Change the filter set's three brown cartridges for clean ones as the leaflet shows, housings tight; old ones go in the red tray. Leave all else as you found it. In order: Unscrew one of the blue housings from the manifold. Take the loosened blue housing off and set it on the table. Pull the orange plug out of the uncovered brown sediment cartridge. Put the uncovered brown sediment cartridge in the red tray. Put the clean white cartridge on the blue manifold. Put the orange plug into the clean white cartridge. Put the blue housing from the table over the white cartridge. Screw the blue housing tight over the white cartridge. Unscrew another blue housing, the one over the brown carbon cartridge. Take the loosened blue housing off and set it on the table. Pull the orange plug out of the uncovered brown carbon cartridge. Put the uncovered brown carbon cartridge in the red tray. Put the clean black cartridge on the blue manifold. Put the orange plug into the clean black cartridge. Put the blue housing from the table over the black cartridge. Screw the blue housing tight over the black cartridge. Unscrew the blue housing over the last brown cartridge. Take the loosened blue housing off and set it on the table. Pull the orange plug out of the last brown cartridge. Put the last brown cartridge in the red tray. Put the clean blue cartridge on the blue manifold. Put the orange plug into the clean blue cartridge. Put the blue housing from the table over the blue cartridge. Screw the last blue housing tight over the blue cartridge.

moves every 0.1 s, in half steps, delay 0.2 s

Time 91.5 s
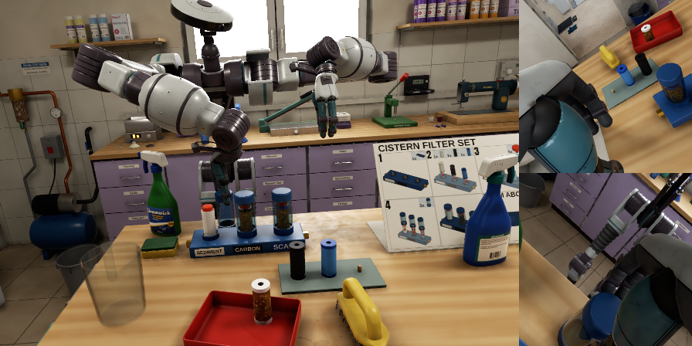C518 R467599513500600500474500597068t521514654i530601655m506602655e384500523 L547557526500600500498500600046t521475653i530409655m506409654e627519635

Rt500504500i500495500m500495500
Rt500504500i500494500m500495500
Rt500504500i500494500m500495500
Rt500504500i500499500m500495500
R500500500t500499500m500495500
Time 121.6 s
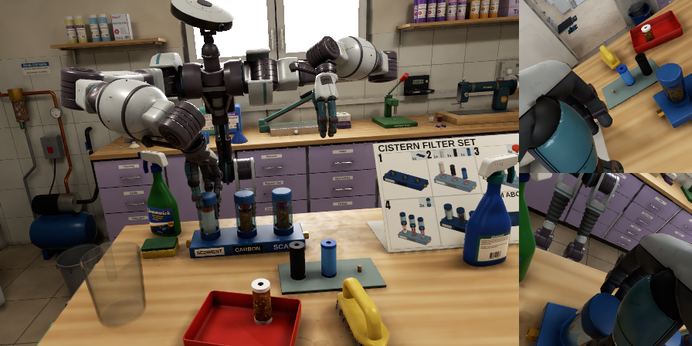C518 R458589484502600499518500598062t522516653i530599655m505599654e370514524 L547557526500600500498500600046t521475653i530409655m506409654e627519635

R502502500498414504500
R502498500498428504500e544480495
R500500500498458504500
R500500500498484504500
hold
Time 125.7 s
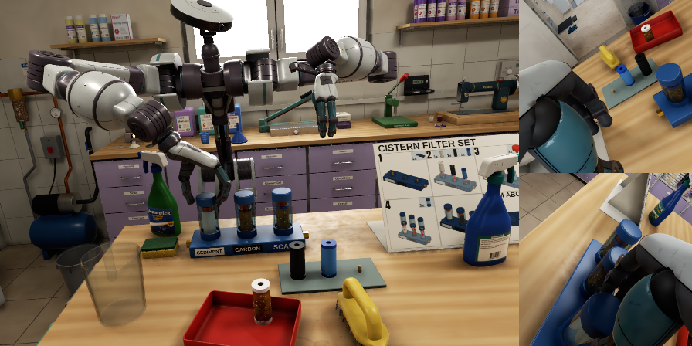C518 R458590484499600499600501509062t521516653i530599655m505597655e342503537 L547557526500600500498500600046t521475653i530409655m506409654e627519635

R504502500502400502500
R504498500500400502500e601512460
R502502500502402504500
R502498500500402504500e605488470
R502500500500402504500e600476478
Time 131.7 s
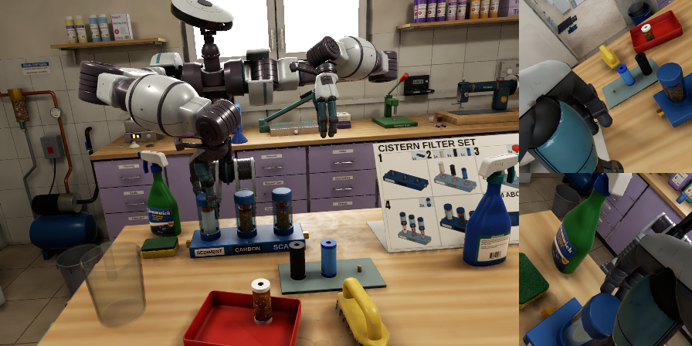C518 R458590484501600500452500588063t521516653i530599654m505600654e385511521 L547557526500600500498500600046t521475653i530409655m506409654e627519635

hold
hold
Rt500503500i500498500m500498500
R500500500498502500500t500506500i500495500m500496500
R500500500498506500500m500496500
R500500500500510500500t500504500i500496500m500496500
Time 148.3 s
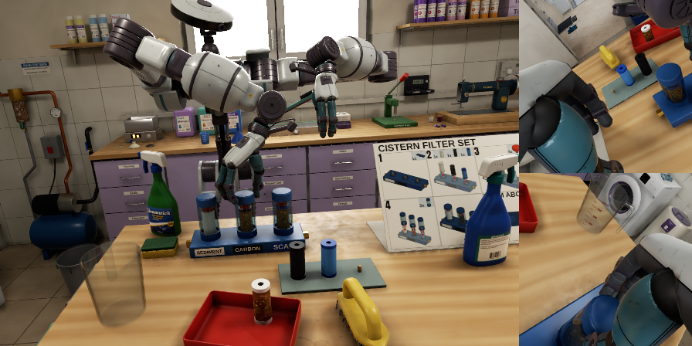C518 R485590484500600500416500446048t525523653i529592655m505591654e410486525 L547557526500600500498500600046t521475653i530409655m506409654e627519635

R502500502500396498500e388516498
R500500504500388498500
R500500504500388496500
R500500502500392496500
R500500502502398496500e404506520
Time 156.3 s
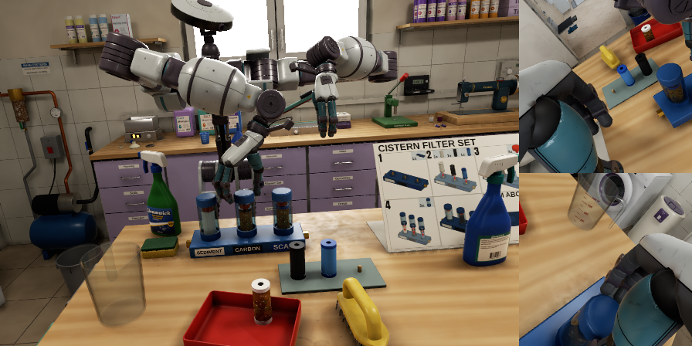C518 R484589485502600499406501466063t522517653i530600655m506599655e405494523 L547557526500600500498500600046t521475653i530409655m506409654e627519635

R502498500502546502500
R500500502504518500500
Re504494502
hold
hold
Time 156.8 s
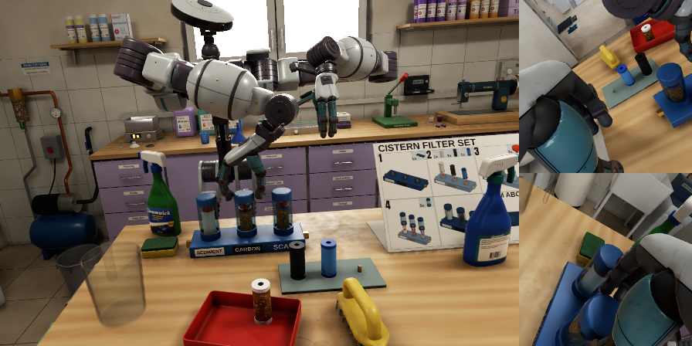C518 R484589485500600500401500514063t522517653i530600655m506599655e415498523 L547557526500600500498500600046t521475653i530409655m506409654e627519635

hold
hold
R500500500500498500500t500503500i500496500m500496500
Rt500505500i500495500m500495500e498508498
R500500502500496500500i500495500m500494500
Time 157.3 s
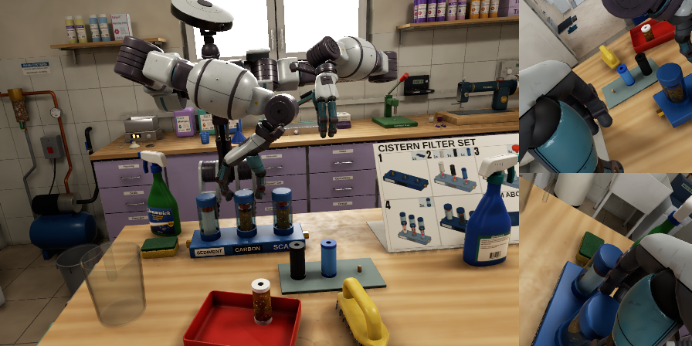C518 R484589485500600500401500513061t522517653i530599655m506599655e415498523 L547557526500600500498500600046t521475653i530409655m506409654e627519635

R500502500500490500500t500504500i500495500m500494500
R500500500500472500500t499499500i500495500m500494500
R500500502500452500500i500499500m500494500
R500500502500426500500t500505499i500497499m500499499
R500500502500404500500t501513498i500492498m500497498
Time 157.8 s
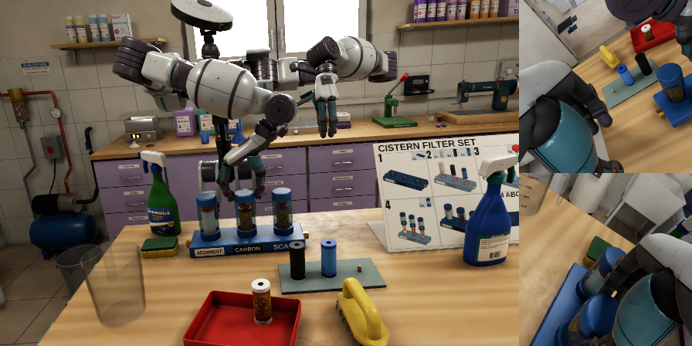C518 R484589485500600501400500493053t521519654i530594655m506590655e413497523 L547557526500600500498500600046t521475653i530409655m506409654e627519635

R500500500498392498500t501520497i500486498m500495498
R500498500498390498500t501520497i499485498m500493498
R500498502500390498500t501520496i499484497m500492498e406468510
R500500502502392498500t502520497e398476512
R500500502502392496500i500483497e390484516
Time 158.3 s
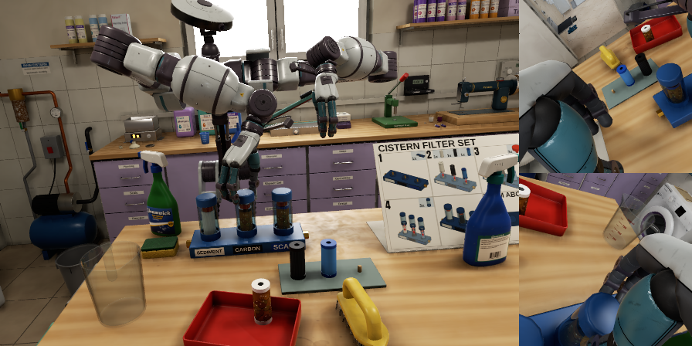C518 R484589485499600500448499415048t521523653i530594655m505590654e395488524 L547557526500600500498500600046t521475653i530409655m506409654e627519635

R500500504502390496500e388496518
R500500504502394496500e396502520
R500500506502400496500e410506520
R500500506502414496500
R500500506504430496500e456494515
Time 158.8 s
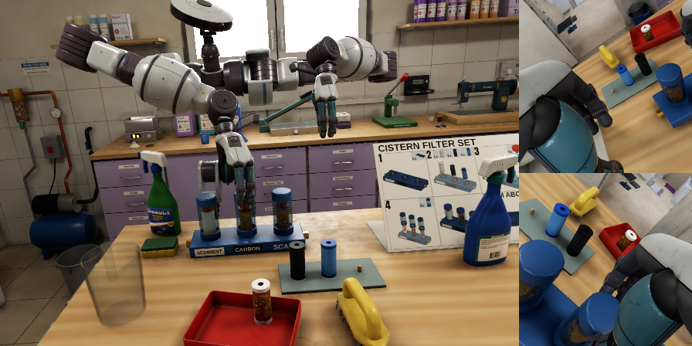C518 R484589485498600499533500406048t521524653i530594655m505591654e374486528 L547557526500600500498500600046t521475653i530409655m506409654e627519635

R500500508506442496500
R500500508504446498500
R500500508504448498500
R500500506504452498500
R500500506504454500500
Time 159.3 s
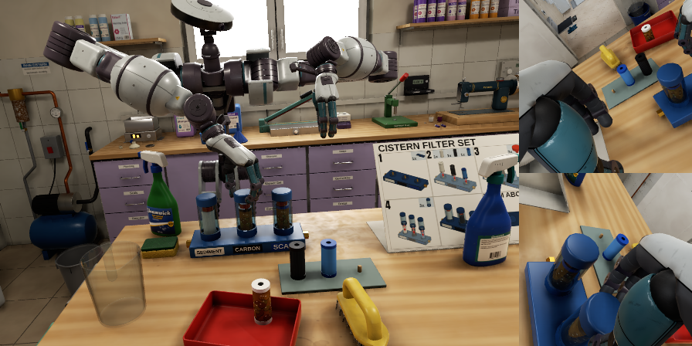C518 R484589485499600498584500445048t519524653i530594655m505591654e363484532 L547557525500600500498500600046t521475653i530409655m506409654e627519635

R500500506504454500500
R500500506504452500500
R498500506504448500500t505519497m501491498
R498500508504442500500
R498500508504440500500e514578486
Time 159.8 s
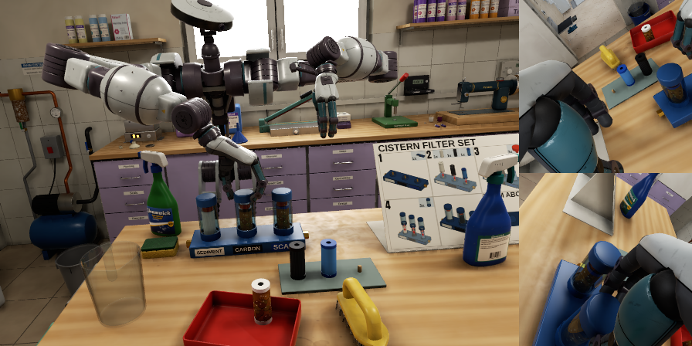C518 R484589484500600498599500487048t519524653i530594655m505591654e358503529 L547557525500600500498500600046t521475653i530409655m506409654e627519635

R498500506504430502500e538566481
R498500506504416502500
R498498506504404502500t506519497e584550475
R498498506504396502500
R498498506502392504500e620516476
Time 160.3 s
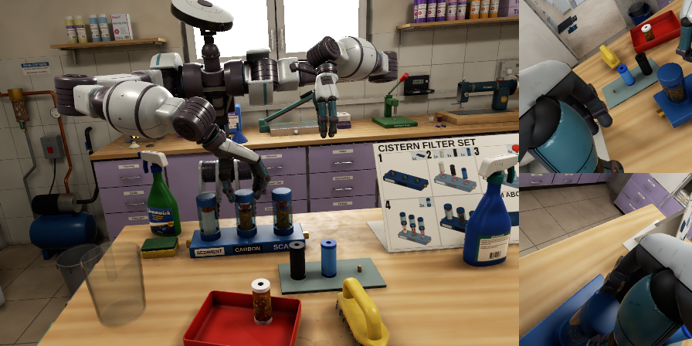C518 R484589484501600498584500554048t519523653i530594655m505591655e369520524 L547557526500600500498500600046t521475653i530409655m506409654e627519635

R498498504502390504500e626502482
R496498504502390504500e626492488
R496498504502390506500
R496498502500396506500e600484498
R496498502500408506500t505521496m501493498e578470501
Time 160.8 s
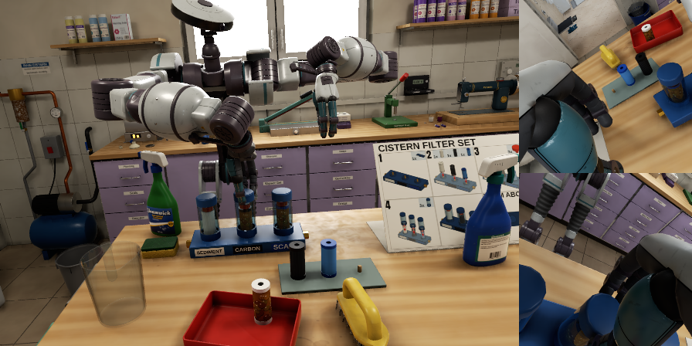C518 R485589485502600499510501600048t520522654i530593655m505590655e393523520 L547557526500600500498500600046t521475653i530409655m506409654e627519635

R496498500500430504500e556454503
R496498500500464504500
hold
hold
hold
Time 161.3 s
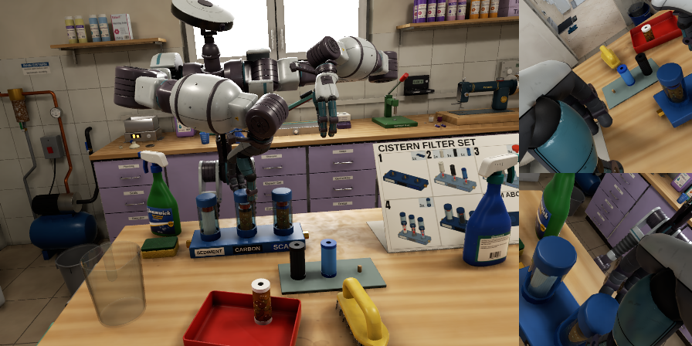C518 R485589485501600500450501587048t522522654i530592655m506589654e410516520 L547557526500600500498500600046t521475653i530409655m506409654e627519635

R498500500500500500500
hold
hold
R498500498
R500500500500500500500
hold
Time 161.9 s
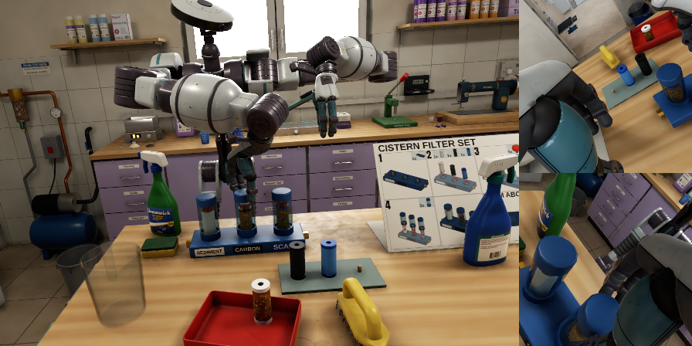C518 R485589485501600499450501587048t522522654i530592655m506589654e410516520 L547557526500600500498500600046t521475653i530409655m506409654e627519635

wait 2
R500500500500500500500
hold
Rt501521496m501494499
hold
Rt501519496i499486497m500495498
R498500498500502502500t500509499i499494499m500498499
R496498496502504502500t501500500i500501500m500500499
R496498496502506502500t501500500m500501500
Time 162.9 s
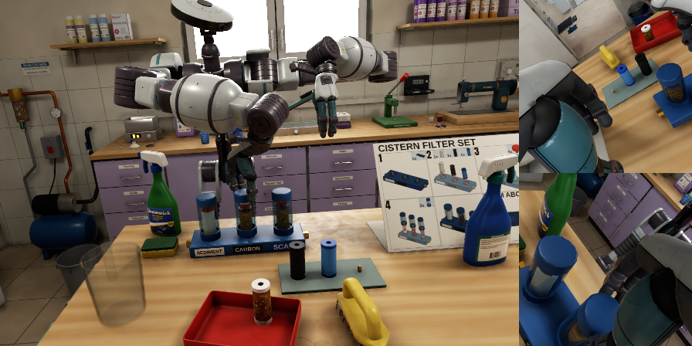C518 R485589485501600499450501586049t522522653i530593655m506589654e410516520 L547557526500600500498500600046t521475653i530409655m506409654e627519635

R496500496500506502500t501499500
R496500498500512502500i500501500m500501500
R498498498500524500500t501498500i500501500m500501500
R498500498500552500500t501495500i500505500m501506500e466508499
R498500500500582500500t501494500i500505500m501509500
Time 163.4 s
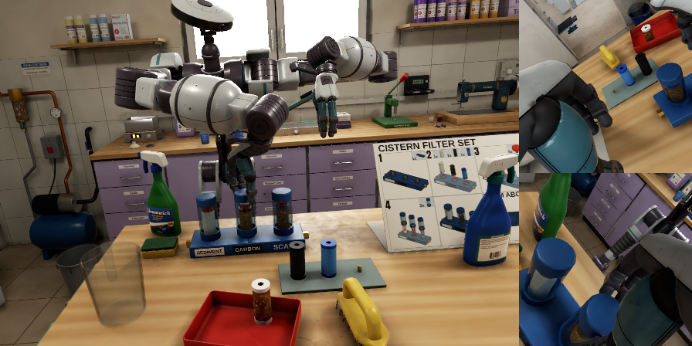C518 R485589485500600500455500589053t521520654i530595655m505591655e410516520 L547557526500600500498500600046t521475653i530409655m506409654e627519635

R496500500500600500500t500498500m500507500e416510497
R496500500500604498500t499501500i500501500m500503500
R496498500500604498500e386498508
R498500502500604496500
R498498502500606496500e380482520
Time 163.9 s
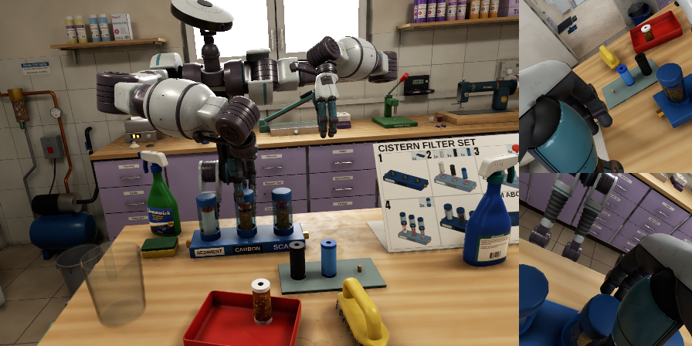C518 R484589485498600499524501597064t522515654i530600655m506600655e394519520 L547557526500600500498500600046t521475653i530409655m506409654e627519635

R498498504500606496500
R500496502500600496500e402454528
R500500504500592496500
R500498502498582496500e448422525
R500498502498570496500
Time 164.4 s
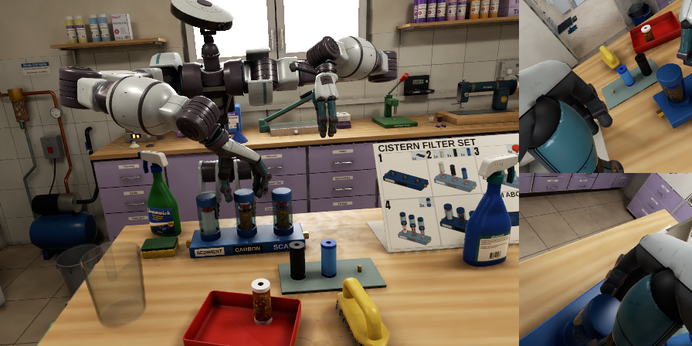C518 R484589485498600500593502537063t522516654i530600655m506600655e367512525 L547557526500600500498500600046t521475653i530409655m506409654e627519635

R502498502498562496500e500400520
R502500502498558498500
R502498502498548498500
R500500502498534500500e550404519
R498500502500524500500e556412519
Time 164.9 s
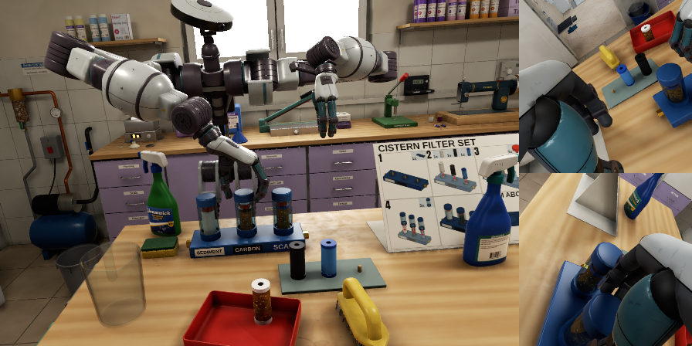C518 R484589485499600500597501474063t522516654i530600655m506600655e364487530 L547557526500600500498500600046t521475653i530409655m506409654e627519635

R500498500500522500500e568412523
R500500500498524500500e580412527
R500500500498524500500
R498496500500522502500e577432529
R500498502500522502500e536470513
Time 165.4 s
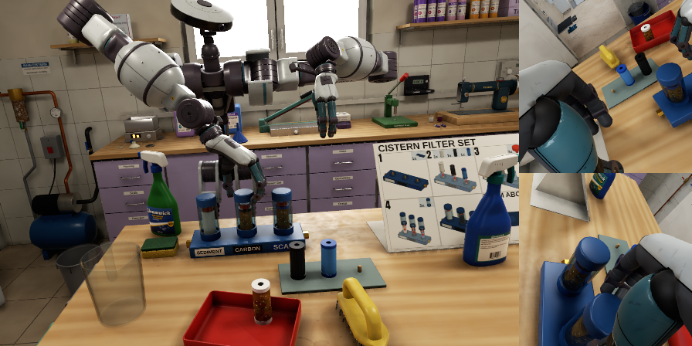C518 R484589485500600500586500448063t522516654i530600655m506600655e385459537 L547557526500600500498500600046t521475653i530409655m506409654e627519635

R500502500500524502500
R500500498500536500500
R496504498500558500500e450556475
R498498496498574500500
R504496500498586502500e530518485
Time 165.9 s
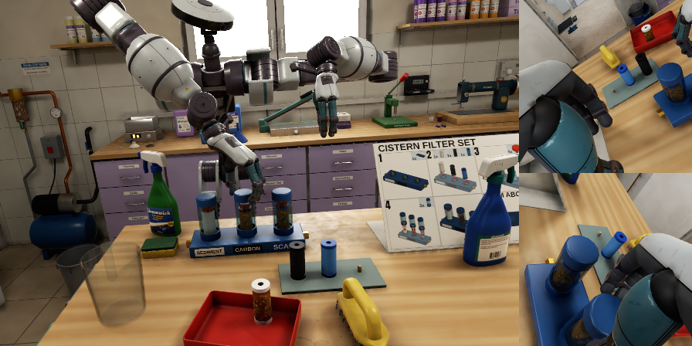C518 R484589486499600501572501431063t521516654i530600655m506600655e385460537 L547557526500600500498500600046t521475653i530409655m506409654e627519635

R508498502498596502500e568504489
R508500504498600502500e592498492
R504506504498600504500e580532479
R502500500498600504500e547582461
R500502500500600504500e521630448
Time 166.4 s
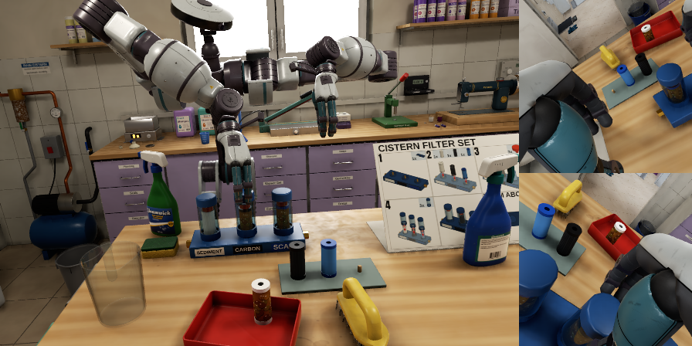C518 R485588485501600500492500400063t521516654i530600655m506600655e396468532 L547557526500600500498500600046t521475653i530409655m506409654e627519635

R496504500502600504500e537620457
R498504500502602504500
R504500502502602504500e580538493
R506500504502602504500e578528499
R506498504502594504500
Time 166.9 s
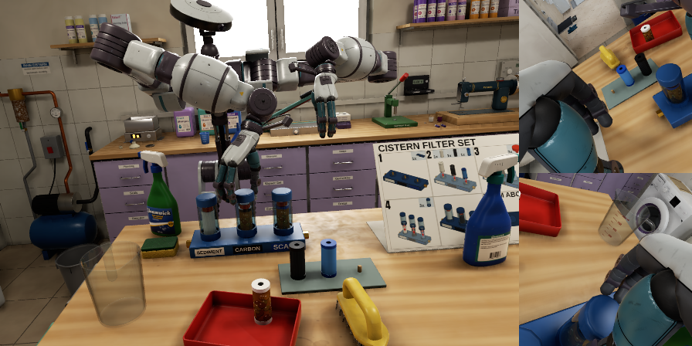C518 R484588484502600499421501439063t521516654i530600655m506600655e402490524 L546557525500600500498500600046t521475653i530409655m506409654e627519635

R502504502502582502500e534558491
R498504500502554502500
R498504500504524500500
R502498502502504500500
hold
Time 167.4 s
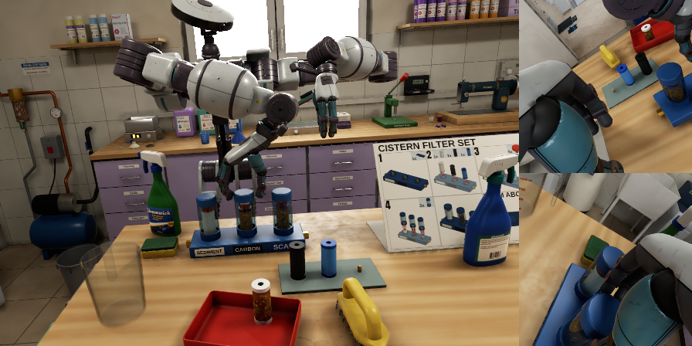C518 R485589485500600499401500511063t521516654i530600655m506600655e414500522 L547557526500600500498500600046t521475653i530409655m506409654e627519635

Rt500501500i500499500m500499500
Rt500505500i500496500m500496500
Ri500495500m500495500
R498502500500496500500t500505500i500495500m500495500
R500500500500492500500t500504500i500494500m500495500
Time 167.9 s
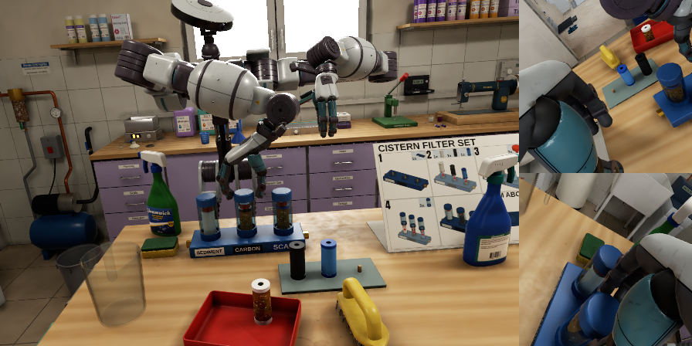C518 R485588485500600500401500513060t522518654i530598655m506599655e415500522 L547557526500600500498500600046t521475653i530409655m506409654e627519635

R502500502500478500500t500499500i500499500m500495500
R500500502500462500500m500495500e492470504
R500500500500434500500t500502499i500496499m500500499
R500498500502408498500t500511498i500491498m500498499e460452507
R500498500502394498500t501519497i500486498m500495499
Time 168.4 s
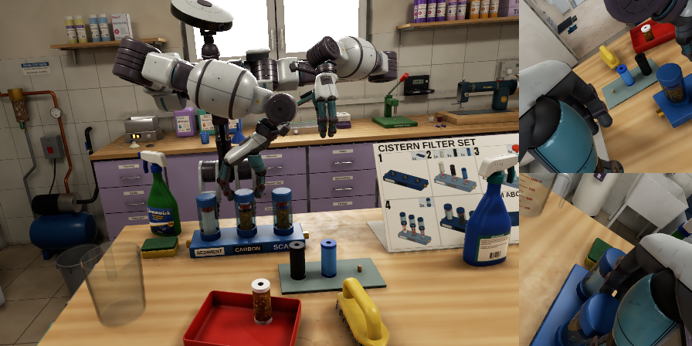C518 R485589485500600500400499491053t522520654i530595655m506591655e412495523 L547557526500600500498500600046t521475653i530409655m506409654e627519635

R500498502500390498500t501521496i500484497m500493498e426452509
R500498502500390498500
R500498504500392496500t502520496i499483497m500493498e400472512
R500498504502392496500e384498510
R500498504502390496500
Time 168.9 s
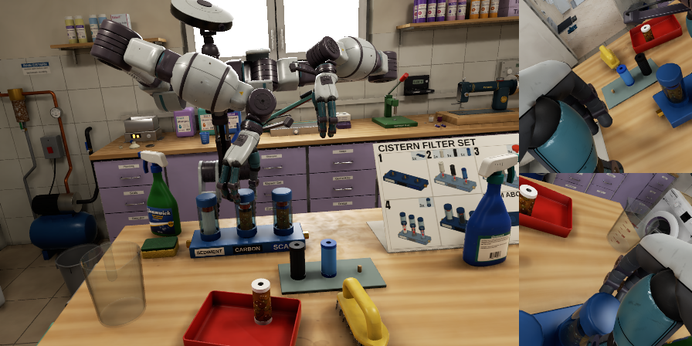C518 R484588485498600500443499418049t521524653i530594654m506591654e398486525 L547557526500600500498500600046t521475653i530409655m506409654e627519635

R500500504502392496500e384512516
R500498504502396496500e400500522
R500498506504410496500
R500500506504428496500e452490517
R500500506504440496500e480474514
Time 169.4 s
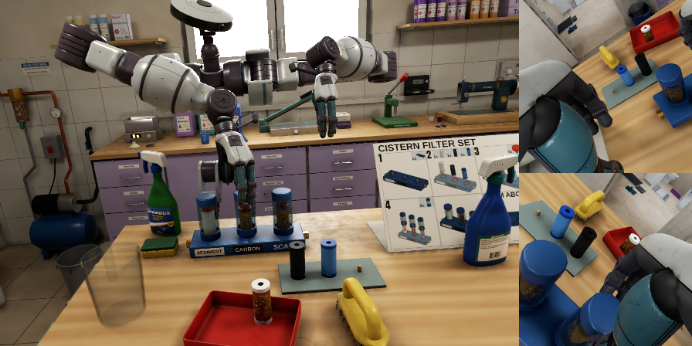C518 R484588485498600499537500407049t521524653i529595655m505591654e371485529 L547557526500600500498500600046t521475653i530409655m506409654e627519635

R500500506504446498500
R500500506504448498500
R500498504504452498500t505519497m501492498
R500498504504456498500e476550492
R502498506504456500500e464590487
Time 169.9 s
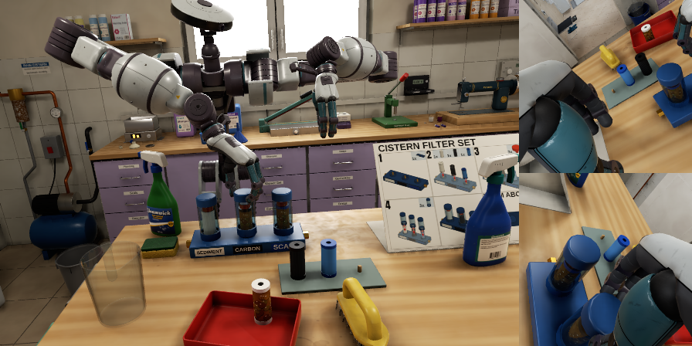C518 R484588485499600498582500443049t519524653i529595655m505592654e365482532 L547557526500600500498500600046t521475653i530409655m506409654e627519635

R500498506504456500500e460616487
R500498506504450500500e470628487
R500498506504442500500
R500498506504436500500
R500498506504430500500e534570485
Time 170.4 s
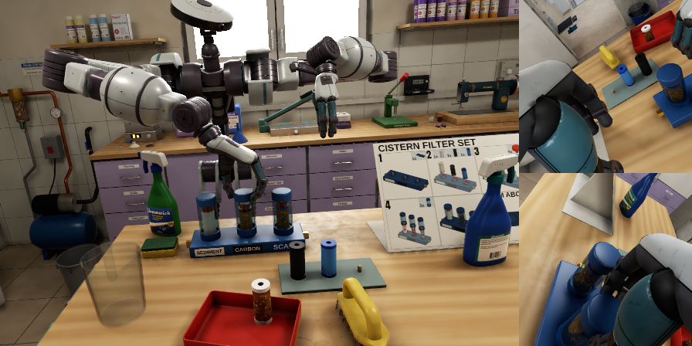C518 R484588485499600499598500482049t520523653i529594655m505591654e357504529 L547557525500600500498500600046t521475653i530409655m506409654e627519635

R500498506504420500500
R500498506504410500500e578546477
R500498504504402502500t505521496i500484497
R500498504502394502500e616516474
R500498504502390502500
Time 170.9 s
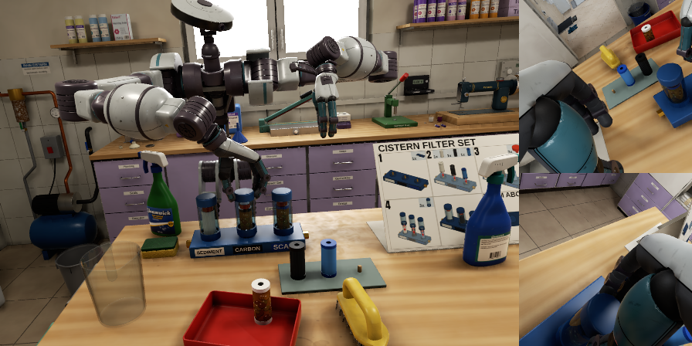C518 R484588485501600499588500548049t520523653i529594655m505591654e367523525 L547557526500600500498500600046t521475653i530409655m506409654e627519635

R500498502502390504500e628482486
R500498502502390504500e624472492
R500498502502392504500
R500498502500402504500e588472500
R498498502500418506500e568450503
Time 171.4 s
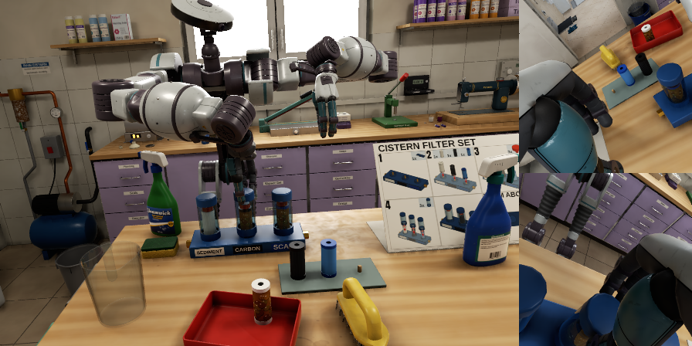C518 R485588485502600499498501600049t522523653i530594655m506590654e401522520 L547557526500600500498500600046t521475653i530409655m506409654e627519635

R498498500500450506500
R498498500500480504500
hold
hold
Rt501517497i500487498m500496499
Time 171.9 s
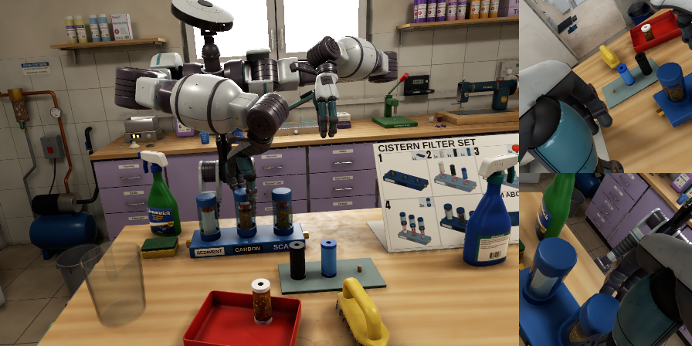C518 R485588485500600500450500587049t523522653i530593655m506590654e410516520 L547557526500600500498500600046t521475653i530409655m506409654e627519635

R500498498500504502500t501507499i500495499m500498499
Rt501500500i500501500m500501500
R498498500502506500500t501499500
R498498500502518500500t501499500
R498498500500534500500t501499500i500501500m500501500e484502498
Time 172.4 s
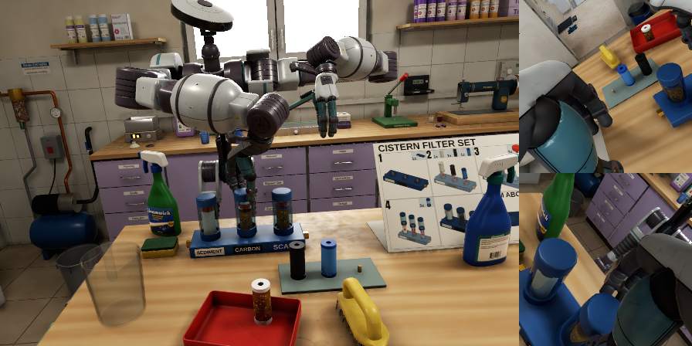C518 R485588485500600499451500587051t522522653i530595655m505591654e410516520 L547557526500600500498500600046t521475653i530409655m506409654e627519635

R498500500500564500500t501498500i500503500m500503500
R498500500500594500500t501495500i500505500m500508500e428510497
R496504500500610500500t500495500i500503500
R496498500500612498500t499498500e384502504
R496498502500612496500m500501500
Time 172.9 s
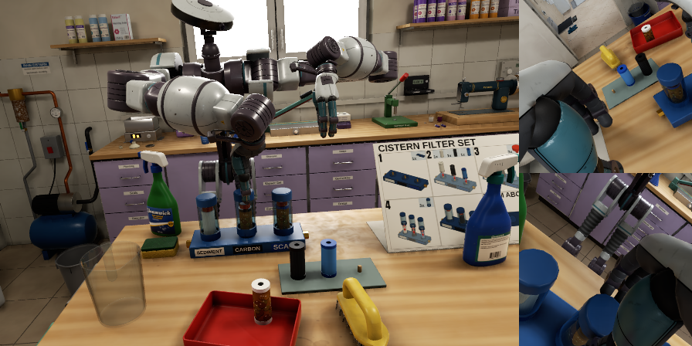C518 R485588485499600500494500600058t522518653i530598655m505595654e402518520 L547557526500600500498500600046t521475653i530409655m506409654e627519635

R498498502500614496500t499501500e372486518
R500500504500612496500e378472524
R500496502500608496500
R500500504500596494500e416446527
R500498502498582494500
